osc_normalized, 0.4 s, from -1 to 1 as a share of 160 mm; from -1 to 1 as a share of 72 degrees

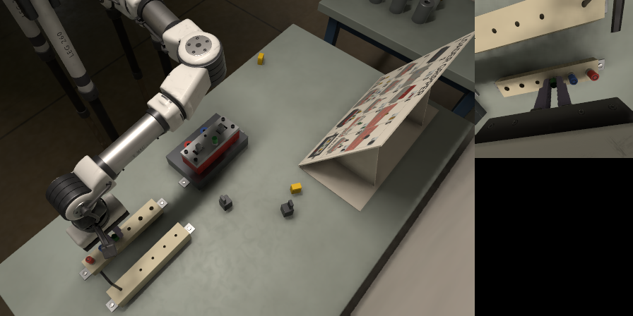R 634 -406 44, 0 0 -100, 0 -100 0, 12. Base. Camera 1019 -389 823, -35 36 -87, 74 67 -2

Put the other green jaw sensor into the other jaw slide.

[0.000, 0.022, 0.203, 0.000, 0.000, 0.000, 0.99, 0.000, 0.000, 0.000]
